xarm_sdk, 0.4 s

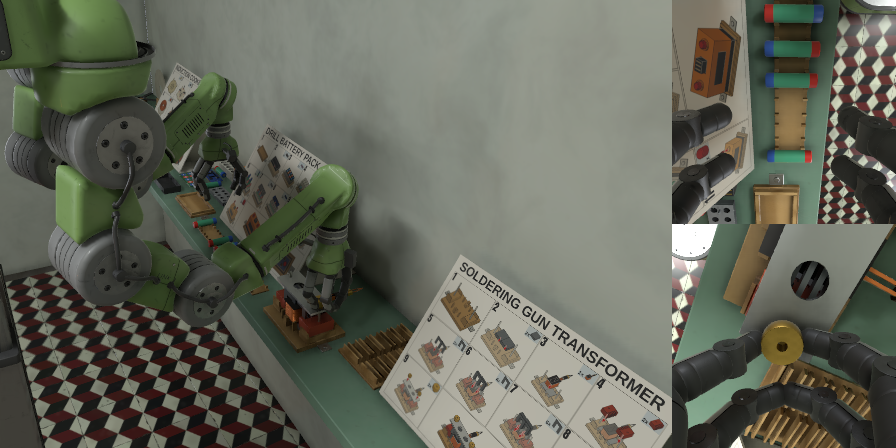R 477 -111 102, 0 0 -100, 89 46 0, 18, tips 18 -18 146, 18 16 146, -18 5 141, -18 -5 141. L 442 369 154, 0 0 -100, -100 1 0, 66, tips 18 41 146, 18 -41 146, -18 -41 146, -18 41 147. Base. Camera -44 -915 787, 49 74 -47, 85 -52 6
right.set_servo_cartesian([476.5, -110.7, 102.3, 179.8, 0.2, 117.6])
right.set_gripper_position(122)
right.move_thumb(18.0, -17.7, 145.7)
right.move_index(18.4, 16.4, 145.9)
right.move_middle(-18.4, 4.5, 141.5)
right.move_ring(-18.4, -4.9, 141.4)
left.set_servo_cartesian([442.1, 368.9, 154.2, -179.9, 0.2, -90.6])
left.set_gripper_position(443)
left.move_thumb(18.4, 41.0, 146.4)
left.move_index(18.4, -40.7, 146.3)
left.move_middle(-18.4, -40.9, 146.3)
left.move_ring(-18.4, 40.9, 146.7)
base.move(0.0, 0.0, 0.0)

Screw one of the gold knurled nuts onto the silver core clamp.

right.set_servo_cartesian([461.1, -110.6, 102.7, 179.9, -0.2, 66.8])
right.set_gripper_position(23)
right.move_thumb(18.8, 7.9, 133.1)
right.move_index(18.4, -20.9, 124.5)
right.move_middle(-18.4, -19.9, 126.6)
right.move_ring(-18.4, 19.1, 126.4)
left.set_servo_cartesian([442.1, 369.0, 154.1, -179.9, 0.2, -90.6])
left.set_gripper_position(448)
left.move_thumb(18.4, 41.0, 146.3)
left.move_index(18.4, -41.4, 146.3)
left.move_middle(-18.4, -41.3, 146.3)
left.move_ring(-18.4, 41.3, 146.8)
